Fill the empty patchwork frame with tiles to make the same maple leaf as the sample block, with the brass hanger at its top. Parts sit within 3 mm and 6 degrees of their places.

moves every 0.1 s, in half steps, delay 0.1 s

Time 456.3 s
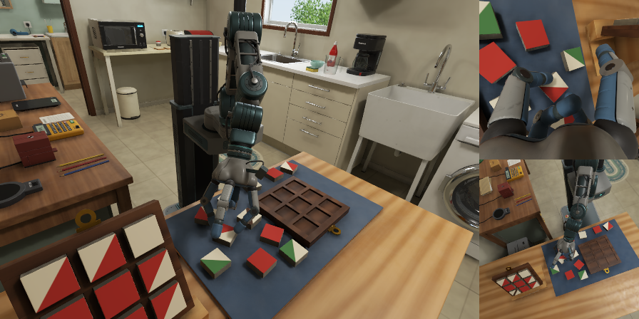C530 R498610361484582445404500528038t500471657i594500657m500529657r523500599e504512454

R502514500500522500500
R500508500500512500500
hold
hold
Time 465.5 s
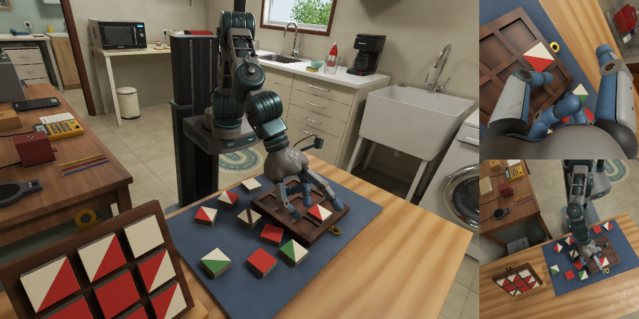C530 R541603369544584467440500420038t500472657i594500657m500529657r523500599e496513450

R425542462500472498500
R457544478500478498500
R484534491500482498500
R500518500
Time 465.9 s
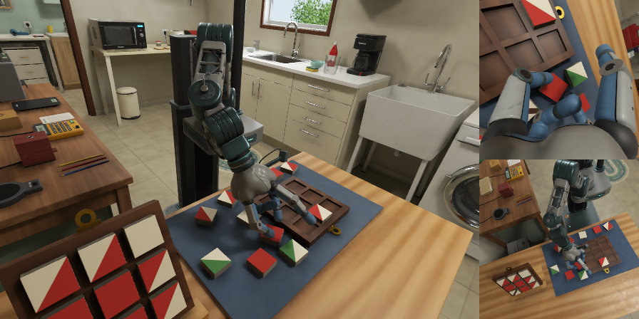C530 R526610362550583476457500410038t500472657i594500657m500529657r523500599e484520436

hold
R500500500
hold
hold
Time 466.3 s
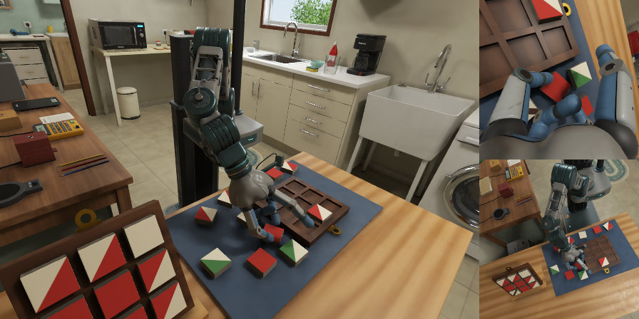C530 R526612362552583478461500408038t500472657i594500657m500529657r523500599e483522434

Rt500506500m500493501
hold
Rm500493500
Rm500493499
Rt500503500m500492498
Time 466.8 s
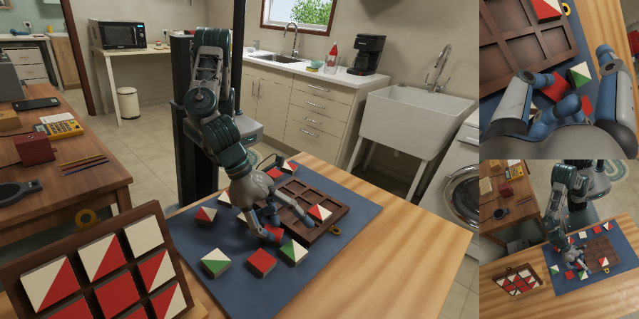C530 R526612362552583478461500408028t500476658i594500657m500523658r523500599e483522434

Rt500504499m500490497
Rt500506498m500488496
Rt500508497m500487495
Rt500510496m500486493
Rt500512495m500486494
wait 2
R502478502500504500500
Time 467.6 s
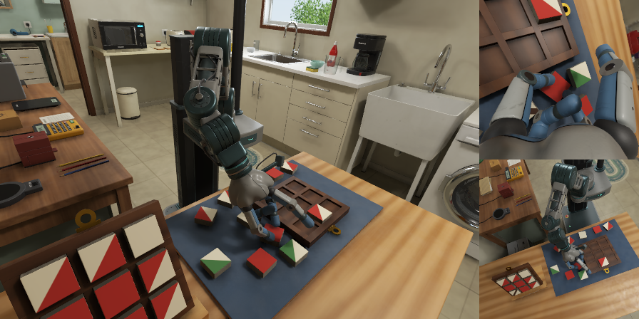C530 R526612362552583478461500408027t500476658i594500657m500523659r523500599e483522434

R508454509498508502500
R524442528498514502500
R542446547498518502500
R557462560499520504500
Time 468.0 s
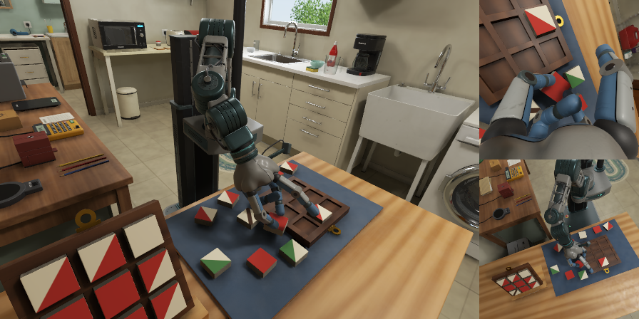C530 R529603365549583473454499411027t500477658i594500657m500523660r523500599e486517441

R565480569499520506500
R567492572501520504500
R567498572501520504500
R566500573499520504500
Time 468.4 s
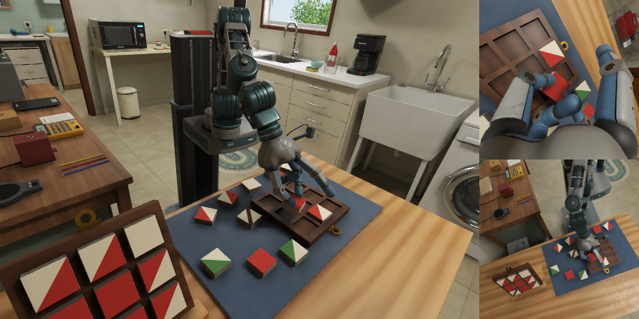C530 R542599380542584466441497419027t500477658i594500657m500523660r523500599e496510459

R566502573499520506500
R562504567501520506500
R557508560501520504500
R544516546501516504500e524498530
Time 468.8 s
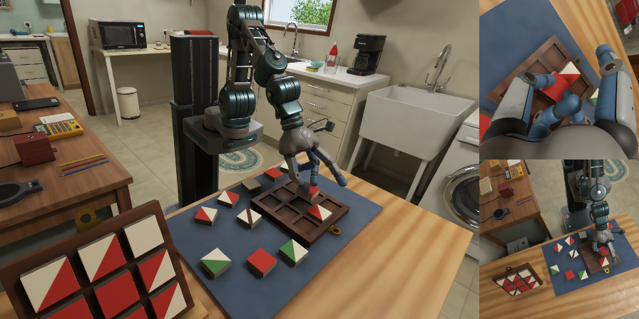C530 R555600394534585460430495429027t500477658i594500657m500523660r523500599e505507474

R529520531499512504500
R513514514
hold
R500500500
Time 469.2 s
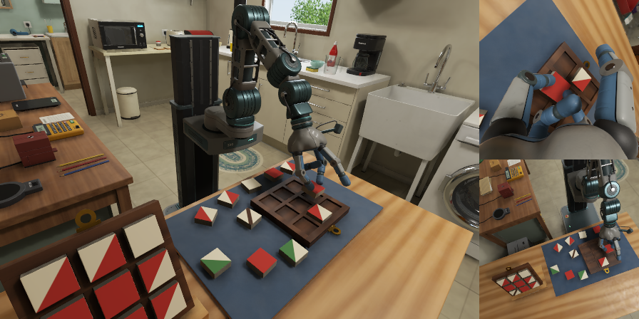C530 R561603400529586457425493435027t500477658i594500657m500523660r523500599e509507478

hold
hold
hold
R502512500500500502500
R504524501499500504500
